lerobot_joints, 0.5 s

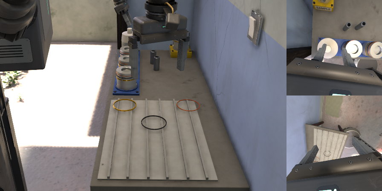R joints 149 52 -136 120 -78 30 -138, 417 -403 409, 0 0 -100, -97 -26 0, 110. L joints 93 74 -107 52 -58 24 -123, 512 724 209, 40 -13 -91, -32 -95 0, 50. Torso joints 829. Base. Camera 257 -1056 700, 17 86 -47, 98 -18 2
{"right_j1.pos": 149.1, "right_j2.pos": 51.9, "right_j3.pos": -136.2, "right_j4.pos": 120.3, "right_j5.pos": -77.8, "right_j6.pos": 30.3, "right_j7.pos": -137.7, "right_grip.pos": 100, "left_j1.pos": 93.3, "left_j2.pos": 73.8, "left_j3.pos": -107.1, "left_j4.pos": 52.5, "left_j5.pos": -58.1, "left_j6.pos": 24.1, "left_j7.pos": -122.9, "left_grip.pos": 45, "t1.pos": 828.6, "forward.pos": 0.0, "left.pos": 0.0, "turn_left.pos": 0.0}

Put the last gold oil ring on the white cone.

{"right_j1.pos": 149.1, "right_j2.pos": 52.0, "right_j3.pos": -136.2, "right_j4.pos": 120.3, "right_j5.pos": -77.8, "right_j6.pos": 30.3, "right_j7.pos": -137.8, "right_grip.pos": 100, "left_j1.pos": 91.7, "left_j2.pos": 82.8, "left_j3.pos": -101.7, "left_j4.pos": 85.4, "left_j5.pos": -56.2, "left_j6.pos": 14.3, "left_j7.pos": -114.9, "left_grip.pos": 97, "t1.pos": 828.5, "forward.pos": 0.0, "left.pos": 0.0, "turn_left.pos": 0.0}
